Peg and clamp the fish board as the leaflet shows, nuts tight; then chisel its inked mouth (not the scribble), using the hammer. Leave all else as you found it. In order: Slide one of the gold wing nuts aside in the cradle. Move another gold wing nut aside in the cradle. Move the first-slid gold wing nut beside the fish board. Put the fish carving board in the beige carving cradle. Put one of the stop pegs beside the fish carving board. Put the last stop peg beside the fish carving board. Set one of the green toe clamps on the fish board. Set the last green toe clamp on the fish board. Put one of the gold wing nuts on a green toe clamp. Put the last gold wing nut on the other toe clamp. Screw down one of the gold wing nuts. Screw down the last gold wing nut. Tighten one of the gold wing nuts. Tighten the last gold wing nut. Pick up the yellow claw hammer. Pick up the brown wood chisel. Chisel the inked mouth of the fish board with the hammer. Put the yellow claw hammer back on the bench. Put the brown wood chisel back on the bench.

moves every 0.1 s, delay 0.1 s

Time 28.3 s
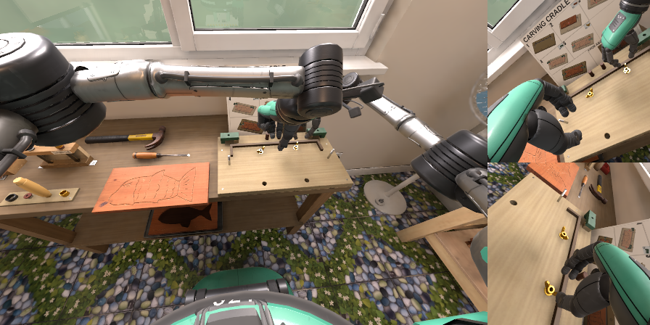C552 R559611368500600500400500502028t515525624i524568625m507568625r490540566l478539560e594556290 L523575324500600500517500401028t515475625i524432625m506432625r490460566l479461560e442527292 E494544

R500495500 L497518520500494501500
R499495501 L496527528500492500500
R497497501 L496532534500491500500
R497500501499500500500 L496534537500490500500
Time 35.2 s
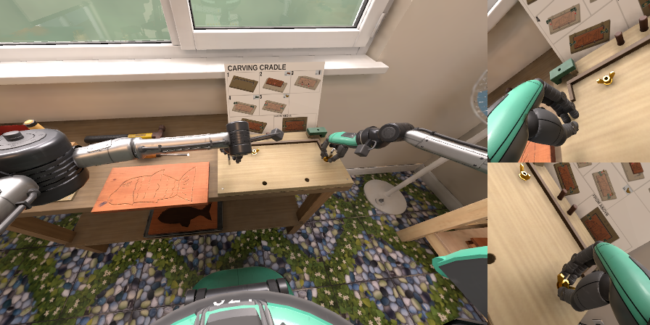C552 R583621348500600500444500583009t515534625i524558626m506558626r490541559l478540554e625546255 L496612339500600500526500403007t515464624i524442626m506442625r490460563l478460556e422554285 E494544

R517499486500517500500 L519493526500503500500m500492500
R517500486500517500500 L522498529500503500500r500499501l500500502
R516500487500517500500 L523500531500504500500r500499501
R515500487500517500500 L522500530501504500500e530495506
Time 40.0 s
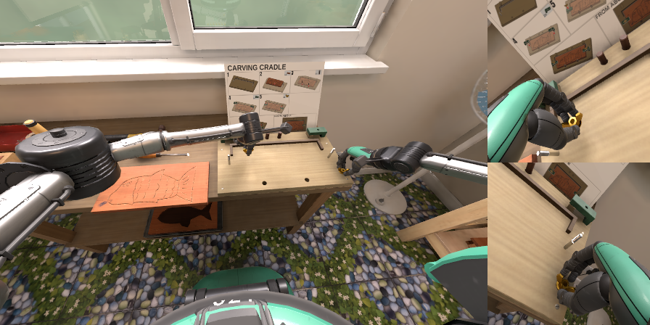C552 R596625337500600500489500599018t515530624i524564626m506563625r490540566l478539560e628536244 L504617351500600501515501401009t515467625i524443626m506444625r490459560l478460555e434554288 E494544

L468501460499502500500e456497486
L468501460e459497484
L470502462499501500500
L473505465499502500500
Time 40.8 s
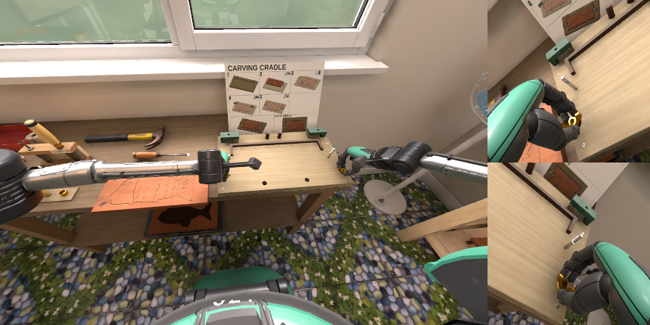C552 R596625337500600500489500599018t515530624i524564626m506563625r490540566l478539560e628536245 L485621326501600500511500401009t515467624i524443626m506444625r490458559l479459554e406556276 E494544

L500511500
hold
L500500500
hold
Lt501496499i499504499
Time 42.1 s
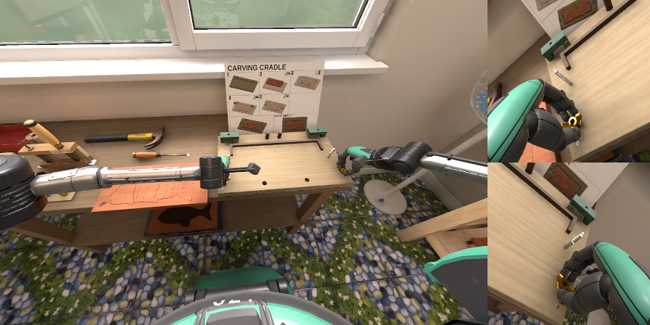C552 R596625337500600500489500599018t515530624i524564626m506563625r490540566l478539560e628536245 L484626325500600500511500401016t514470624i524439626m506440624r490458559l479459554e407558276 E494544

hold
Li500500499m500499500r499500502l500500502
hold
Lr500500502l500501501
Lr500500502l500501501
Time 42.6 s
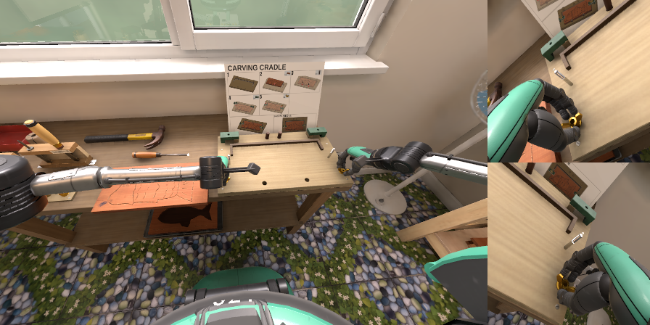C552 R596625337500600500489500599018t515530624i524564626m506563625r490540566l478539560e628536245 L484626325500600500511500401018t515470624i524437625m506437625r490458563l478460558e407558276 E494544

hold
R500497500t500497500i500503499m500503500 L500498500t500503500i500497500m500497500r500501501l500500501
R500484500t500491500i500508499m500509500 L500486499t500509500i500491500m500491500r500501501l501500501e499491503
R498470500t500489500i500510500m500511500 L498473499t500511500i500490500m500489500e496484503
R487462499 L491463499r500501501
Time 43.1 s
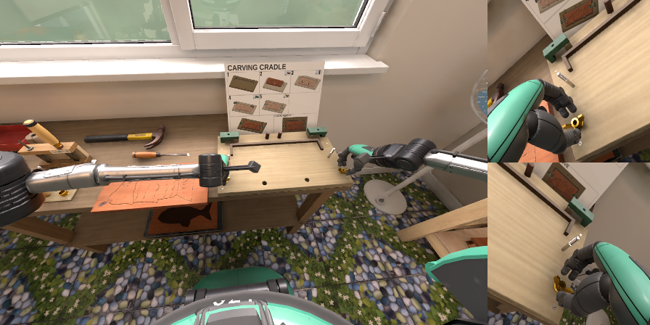C552 R596621337500600500489500599029t515525624i524569625m506569625r490540566l478539560e628535244 L484622325500600500511500401029t514475624i524431625m506431625r490459565l479460559e406557276 E494544

R474463497500501501500t500496500 L480462498500499500500
R459476496 L465474497500498499500
R449491495499502502500 L453489497500498498500
R444499495499502502500 L448498496500498498500e462489462
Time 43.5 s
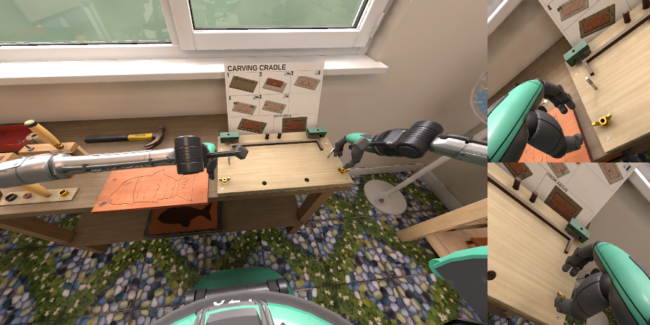C552 R586609336499600500490500599040t515519624i524574625m506575625r490540566l478539560e629531242 L476610325501600500513500401040t514481624i524426625m506425625r490460566l479460559e398550272 E494544

R444500495500502502500 L448499496501498498500e466488460
R444500495500502502500 L448499496501498499500e469488458
R444500495500502502500 L447500495500498499500
R443499495500502502500 L447500496500498498500
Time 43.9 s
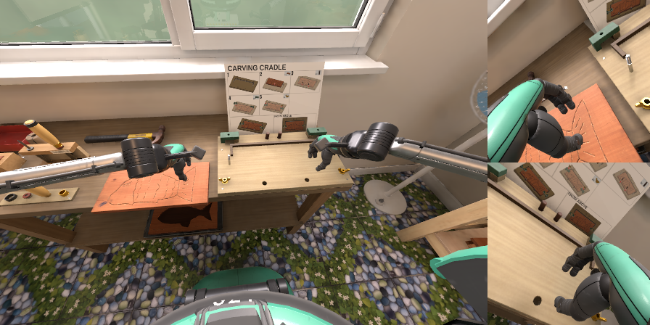C552 R560609333496600500493500600040t515519624i524574625m506575625r490540566l478539560e626542251 L452610323504600501516501401040t514481624i524426625m506425625r490460566l479460559e383545255 E494544

R444500495500502502500e480532532 L448500496500498498500
R444500495500502502500 L447500495500498498500
R444500495500501502500 L447500496500498498500
R444500495500501502500 L447500496500498498500
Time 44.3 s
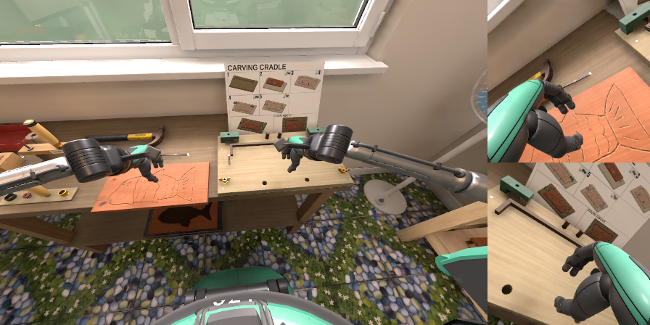C552 R536609331493600500497500600040t515519624i524574625m506575625r490540566l478539560e618556264 L429610320507600502519500402040t514481624i524426625m506425625r490460566l479460559e375541236 E494544

R444500495500502502500 L448500496500497499500
R444500495500502502500 L448500496501497499500
R444500494500502502500e454521528 L447500496501498498500
R444500495500502502500e452517526 L447500496500498498500
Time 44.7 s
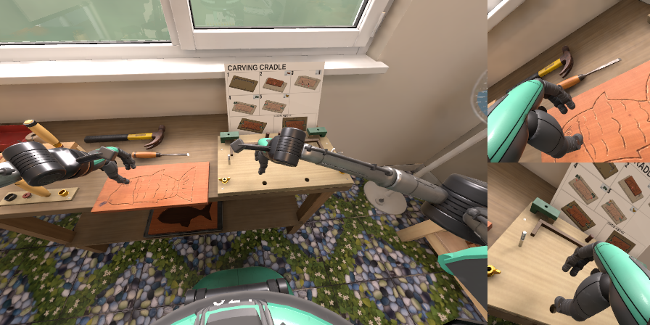C552 R512609329490600500499500600040t515519624i524574625m506575625r490540566l478539560e602569277 L408610319509600503522501402040t514481624i524426625m506425625r490460566l479460559e373537221 E494544

R444500495500502502500e450515522 L447499496500498498500
R444500495500502502500e449513518 L448499495501498498500
R445501494e449510514 L449501495501498499500
R449507495501502502500e453509509 L454509496500498499500
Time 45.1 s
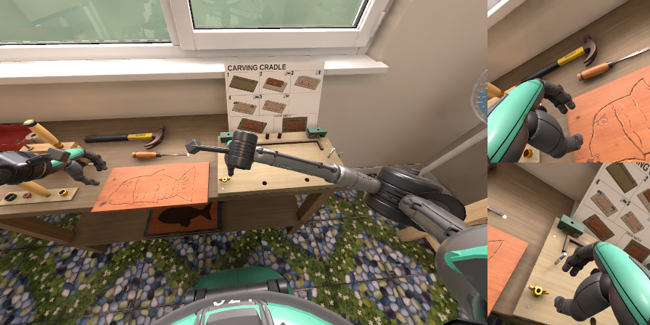C552 R489609327488599500502501600040t515519624i524574625m506575625r490540566l478539560e580575286 L385610317512599504525501403040t514481624i524426625m506425625r490460566l479460559e373535212 E494544

R457515496 L462517497500498499500
R474523498500501501500 L478524498
R491526499 L492524499
R500518499 L500515500
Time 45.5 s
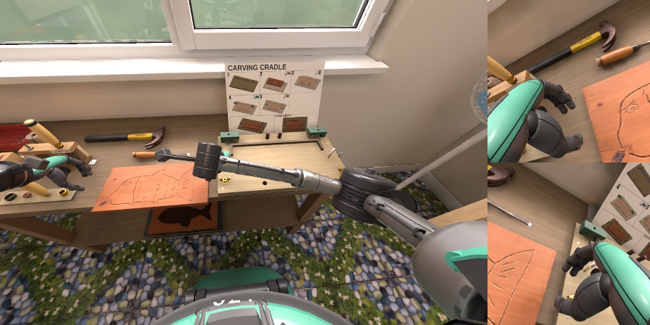C552 R474615325487599500504500600040t515519624i524574625m506575625r490540566l478539560e564579288 L373616315514599504527500404040t514481624i524426625m506425625r490460566l479460559e374535212 E494544

hold
L501500500
R501500500
R501502501 L500502500
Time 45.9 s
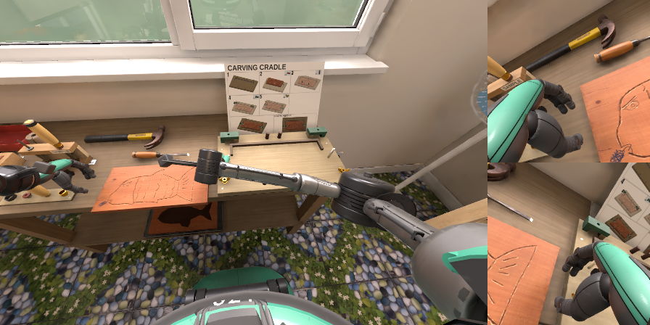C552 R474619325486599500504500600040t515519624i524574625m506575625r490540566l478539560e564581287 L372620316513599504527500404040t514481624i524426625m506425625r490460566l479460559e373536214 E494544

R500510503 L500510502
R500519504 L500520503
R500524503 L500525503
R500523501e500504496 L500524502
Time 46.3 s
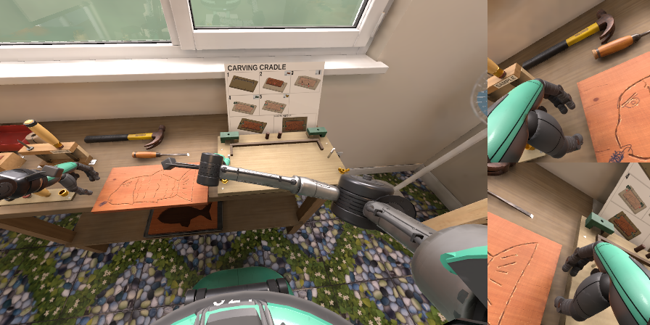C552 R474625326486599500504500600040t515519624i524574625m506575625r490540566l478539560e564582286 L372626316513599504527500404040t514481624i524426625m506425625r490460566l479460559e373537216 E494544

R498518500e498502498 L502518500
R496510500 L504510500
R495505499500501500500 L507504500
R493502499 L509501501
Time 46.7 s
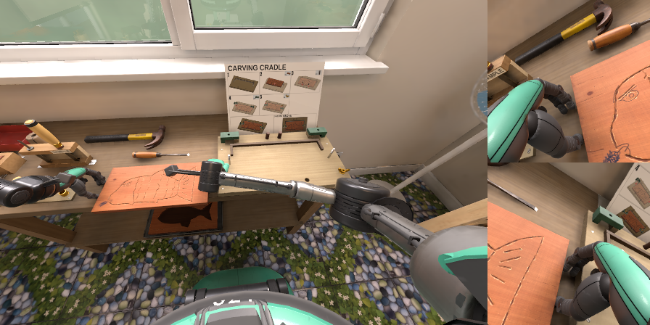C552 R472631327486599501504500600040t514519624i524574625m506574625r490540565l478539560e563583285 L373632317513599504527500404040t514481624i524426625m506426625r490460566l479460559e373539220 E494544

R491502498 L509501501
R489501498r500500501 L509501502500500499500t502500500
Rt504500500i501501500 L509501502
Rt506500501 Lt505501501i501500501
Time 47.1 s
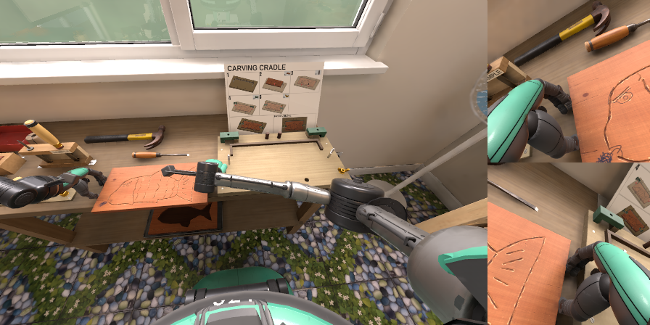C552 R471632327487599501506500600040t511519624i521574625m506574625r490540566l478539560e560584285 L375632317512599504528501404039t511480624i522426625m506426625r490460566l479460559e373539220 E494544

Lt506501501i502500501
Rt508500501i503501501 Lt507501501m501500501
R492499498t509499501 L507501502t508502500
R492494498t510499501 L507496502t509502500i503500500
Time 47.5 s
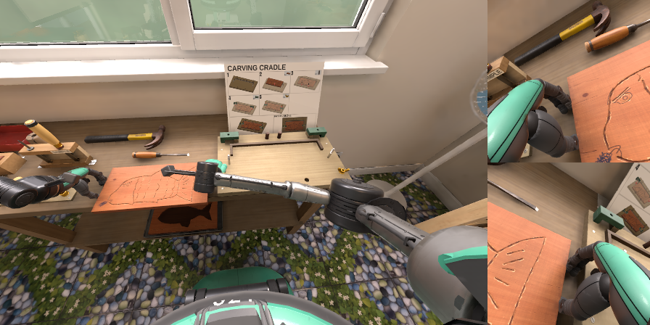C552 R471632327487599501506500600039t511520624i521574625m506574625r490540566l478539560e560584285 L375632317512599504528501404039t511480624i522426626m506425625r490460566l479460559e373539220 E494544

R492488498i504502501 L508490502t509502500
R492478498500498502500t511499500i504501500 L508479502t510502501i503500500m499500500
R493468497t511498500i505500500 L509469502i504501500
R493461496t512497500e497488510 L510463502t511503500
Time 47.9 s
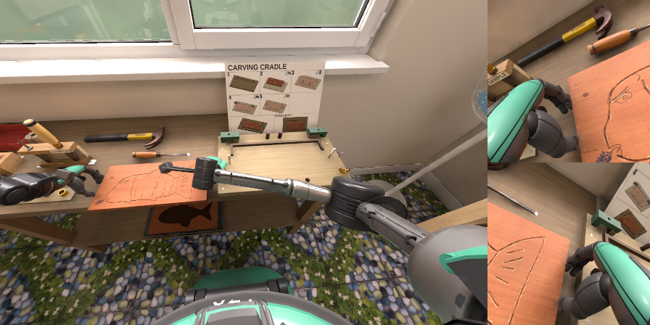C552 R471628326488599500506500600039t512521624i522576626m506574625r490540566l478539560e561583285 L375629316512599504528500404039t512479624i522425626m507425626r490460566l479460559e374538218 E494544

R494459497 L512461502
R499460499t511497500i504499499 L517461504t511504500i504502499
R506463500t512496500i504498499 L524465505t512504500
R518471502 L536472509
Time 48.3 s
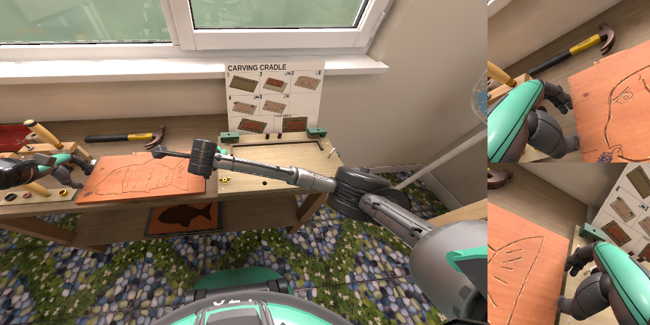C552 R473612327488599501506500600039t513520624i524575625m506574625r490540566l478539560e561579289 L376613317512599504528500404040t513480624i523425625m506425626r490460566l479460559e374535213 E494544

R528480505 L547481511t512503501
R537488508t512497500e537493497 L556489512
R540493508i503499500e541492493 L560494513t513502501
R542495508t512497501e542492489 L562496514
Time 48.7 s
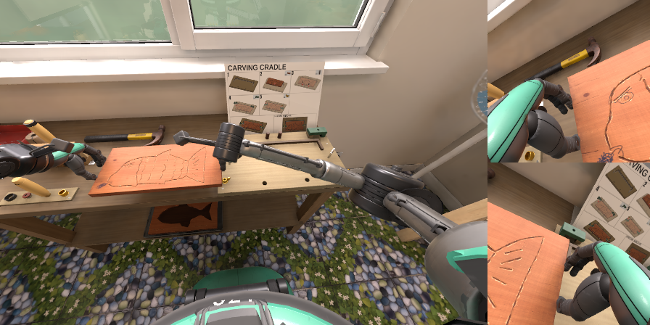C552 R488606331488599501506500600040t514519624i524574625m506574625r490540566l478539560e573576288 L391607320512599504528500404040t513481624i524426625m506425626r490460566l479460559e373535214 E494544

R542496508t513497501i503499501e541491486 L562496513t513502500i503501500
R541496508t505502500i501499500m500499500r500500499e539489484 L562496513501502498500t514502500e503506534
R541496509t502505500i500498500m500497500r500500497l501500498e537487483 L562496513e505505537
R541496509t502504500m500498500e536485481 L561496513e507506539
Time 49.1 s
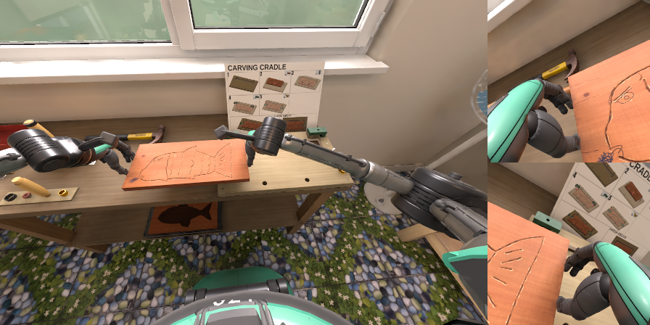C552 R509607336487599501506500600039t513520624i523575625m506574625r490540566l478539560e592572282 L412607326512599503528500404040t514481624i524426625m506425626r490460566l479460559e374538225 E494544

R542497508t503501500r500500497l501500497 L561498511e510507541
R542495508m500501500l500501498 L560495512t513502500e513508542
R542496508t505498500i502497499l500501499 L560495511e516509543
R542496509r500500501l500500501 L560496511e520509544
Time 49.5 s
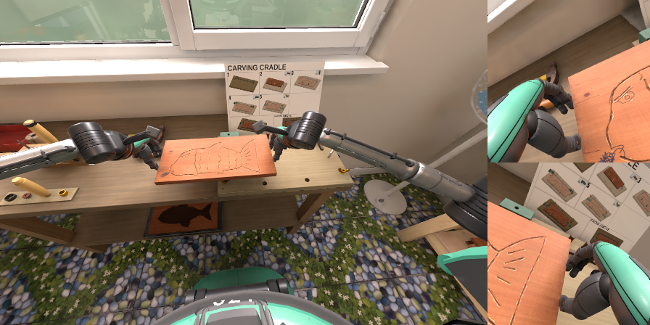C552 R527607340487599500506500600037t510523624i521577626m506572625r490540562l479539556e607565273 L431607331512599503528500404040t515481624i525426625m506425626r490460566l479460559e377541241 E494544

R542497509i503497500 L559496512t513501500
R541496509 L559495511i501500501
R541496508t505498501m500501500r500500501 L559496511t513501500
R541496509l500500501 L559496511e533506540
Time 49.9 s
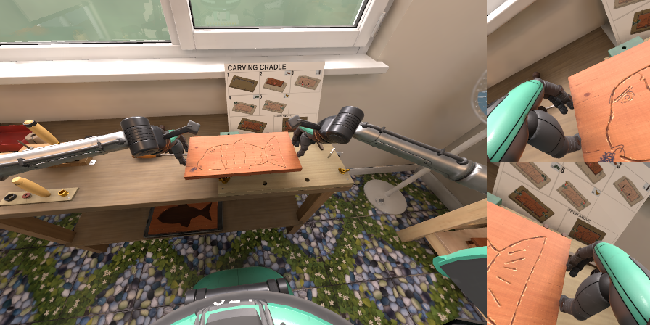C552 R548607345487599500506501600037t510523623i521577626m506573625r490540563l478539557e618556264 L451608336512599503528500404040t515481624i525426625m506425626r490460566l479460559e385544258 E494544

R541496510t505497501r500500501 L559496511t514501500e536505538
R541497509 L558495511e539505536
R540497509 L558496510e541506533
R538500509 L555499510e542506528
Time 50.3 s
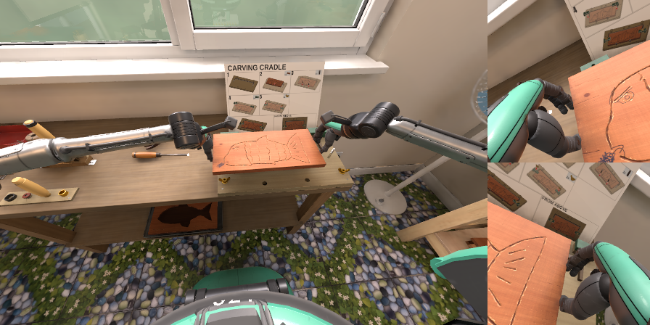C552 R571607350487599500506501600038t510523624i521577626m506574625r490540564l478539558e624547256 L475608341512599503527500404040t515481625i524427626m506425626r490460566l479460559e399547273 E494544

R533505508 L550504509i501499499e540507523
R518513504r500500501 L536512505
R503521501 L521519501t514500499
R494523500 L511521500i501499500
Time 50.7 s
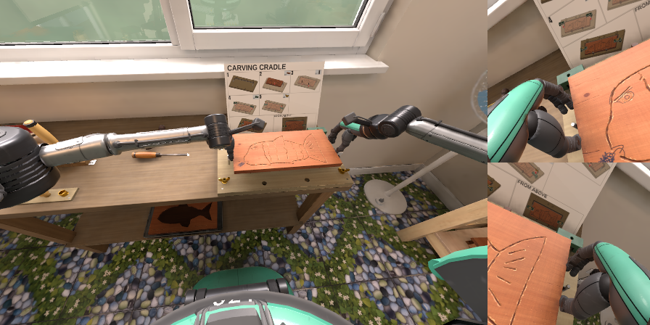C552 R585612353487599500506501600038t510523624i520577626m506574625r490540565l478539558e625544253 L489613345511599503527500404041t515481625i524426625m506425626r490460566l479460559e413550282 E494544

R491521499 L508519500i501499500
R490512498501498501500 L508511499t514500500
L508501499500500498500
hold
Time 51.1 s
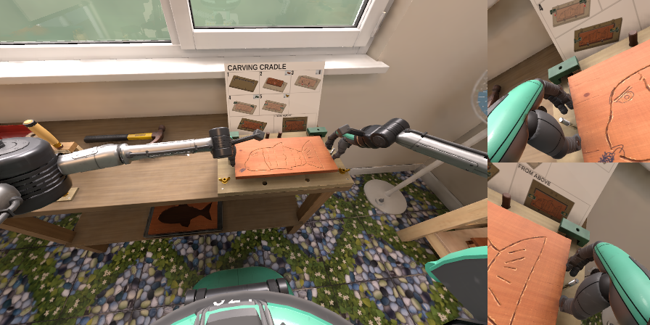C552 R586620353488599500506501600038t510523624i521577626m506574625r490540565l478539558e624547254 L490621345512599504527500404040t515481624i524426625m506425626r490460566l479460559e415555281 E494544

hold
R489501498 L507499498t515500500
R489504497501498502500 L506502497501500499500
R489507497 L507505498
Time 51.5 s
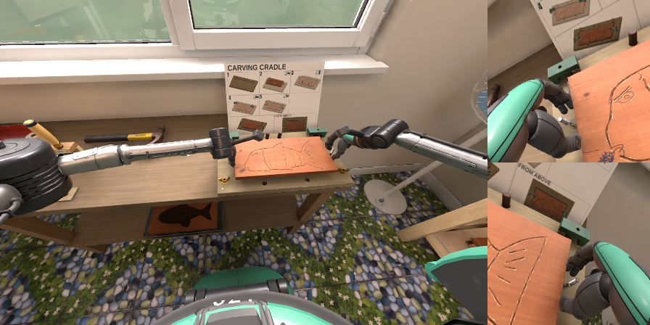C552 R586621353488599500506501600038t510523624i521577626m506574625r490540565l478539558e624548254 L490622345512599503527500404040t515481624i524426625m506425626r490460566l479460559e415555281 E494544

R490507498 L507505499501500498500
R490507499 L508506499
R490506500 L507504500i501500501e505501502
R490503502 L507500503
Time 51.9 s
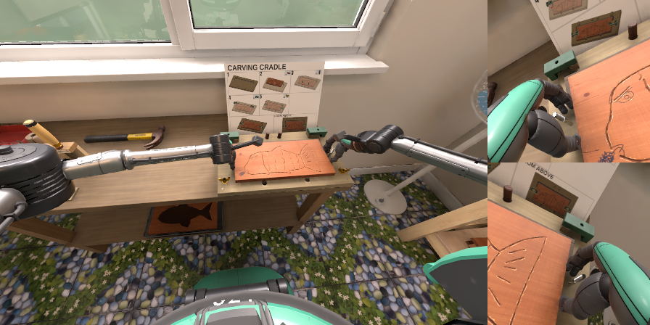C552 R586625353487599500506500600038t510523624i521577626m506574625r490540565l478539558e624549254 L490626344512599504527501404040t515481624i524425625m506425626r490460566l479460559e415557281 E494544

R489499504 L507497505
hold
Li501498500
Lt515498499
hold
R490499501 L507497501t514497499i501497500
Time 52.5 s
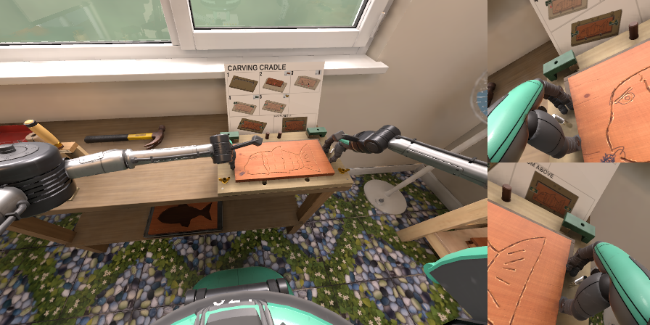C552 R586625354487599501506500600039t510521624i520575626m506574625r490540565l478539558e623551256 L490626346512599504527501404041t514482624i524427626m506426626r490460566l479460559e416557281 E494544

R494498501 L502496500m500500499
R499497501 L498495499
R503495501 L495494499t513497500i501498500
R504491500 L494490499t511497500i499500500
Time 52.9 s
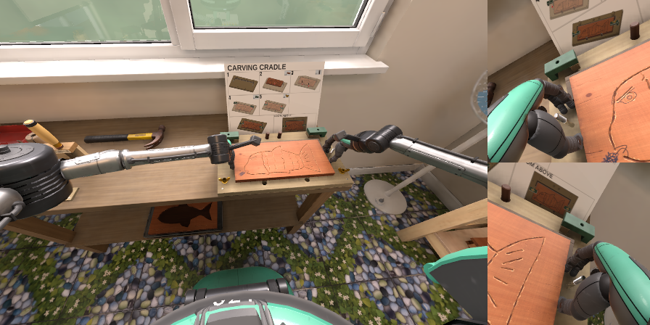C552 R586625354487599500505500600039t512520624i522574626m506574625r490540565l478539558e623550255 L489626345513599504526501403041t518481624i524425626m506426625r490460566l479460559e415557281 E494544

R503481500 L496481499t507498500i499501500
R501472500 L499472499
R501470500t501500500r500500501l501500501 L500470500t497501500i500501500e496485503
R500474499 L499474500t490502501e497485503
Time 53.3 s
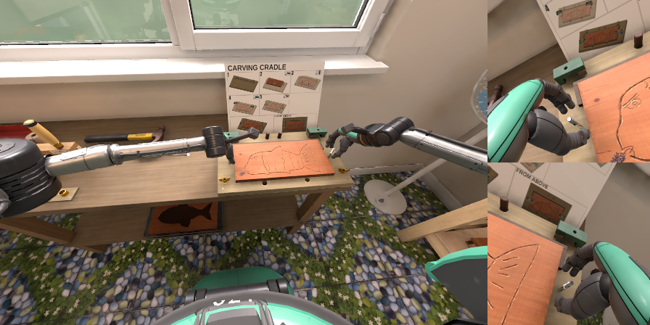C552 R588617355486599501504500600039t515520624i524574626m506574625r490540565l478539558e625547254 L487617345514599505527501404038t527479624i524425625m506426625r490460566l479460559e412554280 E494544

R500484500 L499484500t489502500
hold
R500499500
hold
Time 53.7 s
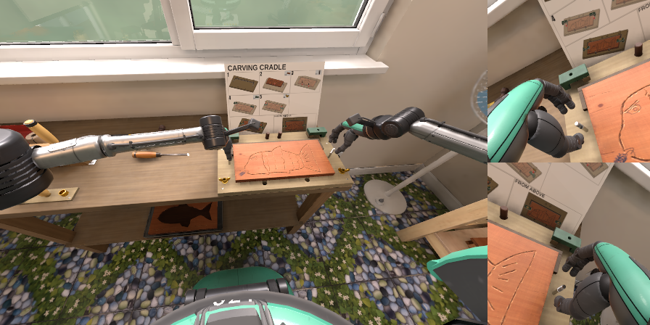C552 R588611355486599501504500600039t515520625i524574626m506574625r490540566l479539559e625544253 L487612345514599504527501404040t516481624i524425625m506426625r490460566l479460559e411550281 E494544

L500499500
hold
hold
L500499500
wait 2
R488500507501495499500t500505500i500495500m500495500 L496498504500502501500t500505500i500495500m500495500
R475500516501491498500 L491498508500504502500
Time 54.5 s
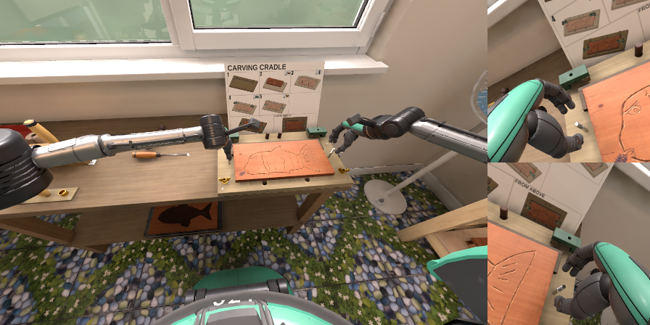C552 R588611355486599501504500600039t515520625i524574626m506574625r490540566l479539559e625544253 L487612345513599504526501404041t515481624i524425625m506425625r490460566l479460559e411550281 E494544

R463501523501487497500t500502500i500499500m500500501 L486498512500505502500
R458501527501485496500t500506499i500497499m500498499r500500498l500500499e479522533 L484498513500506502500
R455501528501484496500t500501500i500499500m500499500r500501500l500500501 L482497515500507503500
R455500528501484496500r500500501l500500501 L480497517499508504500
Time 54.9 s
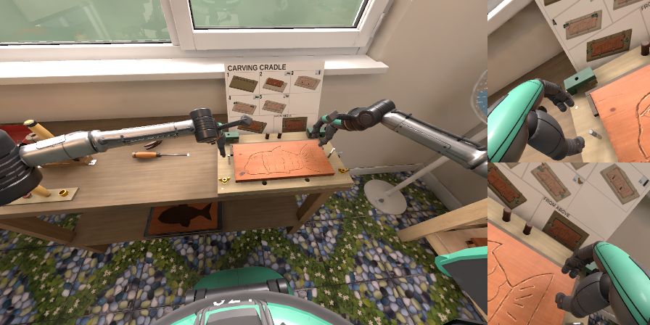C552 R572612365490600500484499599029t515526624i524569625m506570625r490540565l479539559e619553263 L481611350510599503519501402050t515486624i524421625m506421625r490460566l479460559e409549280 E494544

R455502527501484496500r500500501l500500501 L480497517499508504500
R455501528501484496500 L480496518500508503500
R456500527501484496500t500499500 L480496517500508503500
R458502525502485496500 L480497517500508503500
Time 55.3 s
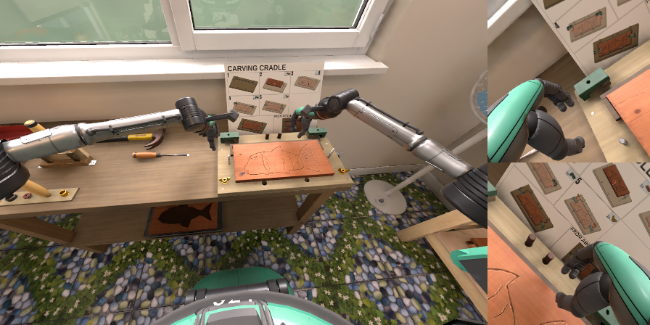C552 R553613377496600498461500592029t515525624i524569626m506569625r490540566l479539560e605560278 L472610358505600501507501400050t515486624i524421625m506421625r490460566l479460559e406547279 E494544

R468509519502489497500 L483497515500507503500
R480517512501493498500 L485497513500506503500
R492521506 L488497510500505502500
R498521501 L491498507500504501500
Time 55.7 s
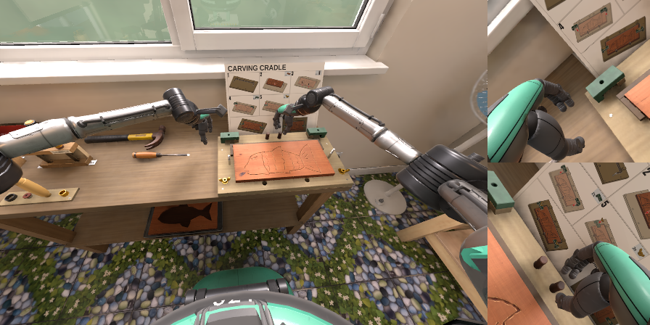C552 R541618384500600499447501585030t515524624i524569626m506569625r490540566l479539560e592563288 L465609364501600500496500400050t515486624i524421625m506421625r490460566l479460559e405545278 E494544

R501514499 L495499504500502501500
hold
hold
hold
hold
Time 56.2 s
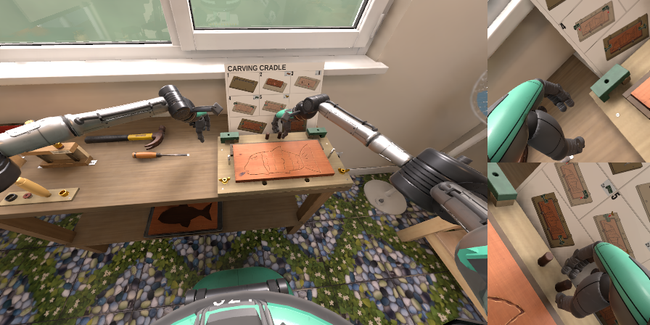C552 R541622384500600500448500585030t515524624i524569626m506569625r490540566l479539560e590565288 L463609365500600500494500400050t515486624i524421625m506421625r490460566l479460559e405545278 E494544

hold
L501501499
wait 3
R500499501
R501499502
